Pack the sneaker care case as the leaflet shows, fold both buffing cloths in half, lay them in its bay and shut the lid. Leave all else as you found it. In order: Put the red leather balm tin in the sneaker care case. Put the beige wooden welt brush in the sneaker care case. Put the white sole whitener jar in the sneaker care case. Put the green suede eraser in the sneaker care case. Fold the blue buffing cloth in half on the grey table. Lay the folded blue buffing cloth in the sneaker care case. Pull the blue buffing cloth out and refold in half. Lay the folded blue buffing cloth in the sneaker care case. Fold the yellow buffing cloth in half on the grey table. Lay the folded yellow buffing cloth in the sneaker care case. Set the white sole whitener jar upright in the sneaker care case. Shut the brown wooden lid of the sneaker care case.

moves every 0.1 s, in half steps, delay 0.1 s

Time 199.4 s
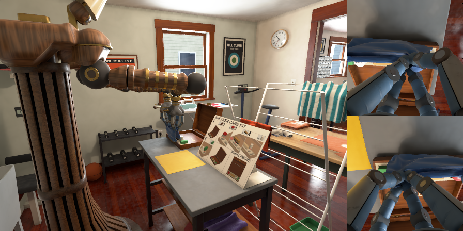C513 R499599577497600508539494592000t500488679i510499683m497506682r484500679e524513470 L486599609503600492408506539009t500521677i505507681m501492683r490503683e388523656

hold
hold
hold
hold
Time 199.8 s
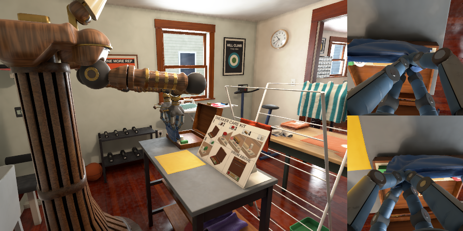C513 R499599577497600508539494592000t500488679i510499683m497506682r484500679e524513471 L486599609503600492408506539009t500521677i505507681m501492683r490503683e388523656

hold
hold
hold
hold
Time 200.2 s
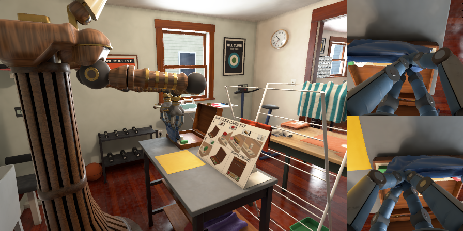C513 R499599577497600508539494592000t500488679i510499683m497506682r484500679e524513471 L486599609503600492408506539009t500521677i505507681m501492683r490503683e388523656

hold
hold
hold
R521510501 L521510501
